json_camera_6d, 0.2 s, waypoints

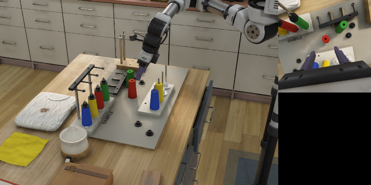R 8 -80 1581, -28 77 58, 31 -50 81, 62. Base. Camera 897, -1 -85 -52
{"arm": {"position": [0.008, -0.080, 1.581], "rotation": [-0.909, -0.404, 0.101, 0.313, -0.501, 0.807], "gripper": 0.062}, "base": [0.000, 0.000, 0.000]}

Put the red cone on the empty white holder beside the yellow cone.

{"arm": {"position": [-0.022, -0.078, 1.604], "rotation": [-0.908, -0.407, 0.099, 0.313, -0.501, 0.807], "gripper": 0.062}, "base": [0.000, 0.000, 0.000]}
